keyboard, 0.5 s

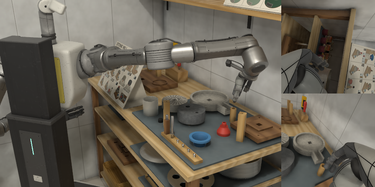R 381 536 1271, -24 96 12, 39 -2 92, 46, tips 13 20 134, 26 82 136, 7 82 135, -11 43 71. L -403 771 1730, 86 -49 -10, -39 -53 -76, 104, tips 9 10 133, 25 -112 135, 6 -113 135, -11 -113 131. Base. Camera 1520, -1 37 93, 100 3 0

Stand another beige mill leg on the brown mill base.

R> d14 f18 s63 e4 j1 x1
